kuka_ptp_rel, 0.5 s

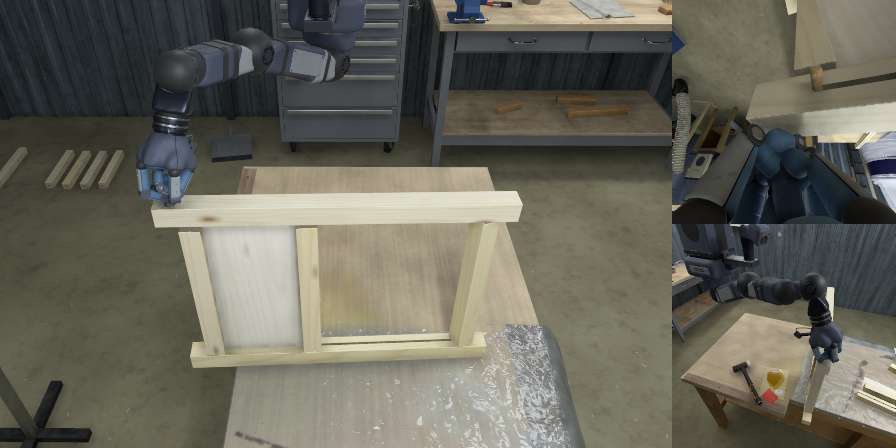R joints 26 109 4 -31 -84 -30, 633 -244 454, 45 -15 -88, 74 61 27, 0, tips 0 5 71, -12 4 66, 11 -19 105, 16 -2 90. Torso joints 679. Base. Camera 1403 132 1100, -76 -6 -64, -8 100 -1

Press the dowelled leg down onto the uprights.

PTP_REL {A1 1.91, A2 -7.06, A3 7.47, A4 -17.51, A5 -0.57, A6 15.83}
SET_thumb({thumb_x 0.0, thumb_y 3.6, thumb_z -2.6})
SET_index({index_x 2.9, index_y 0.8, index_z -1.7})
SET_middle({middle_x 0.0, middle_y 0.8, middle_z -0.1})
SET_ring({ring_x -3.9, ring_y 0.0, ring_z -0.1})
